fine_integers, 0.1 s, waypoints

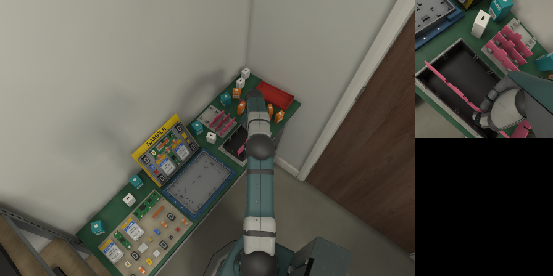R 285 -573 878, -59 13 -80, 78 -18 -60, 0, tips 17 41 123, 19 51 108, 6 43 71. Base. Camera 104 144 2134, 26 -41 -87, -89 -45 -5
28492,-57309,87839,-20210,-16111,5391,0,1668,4084,12322,1923,5094,10763,644,4319,7083,0,0,0

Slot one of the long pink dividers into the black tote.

28494,-57297,87309,-20215,-16118,5377,0,1820,4706,12135,1958,4950,10751,633,4323,7078,-10,0,2
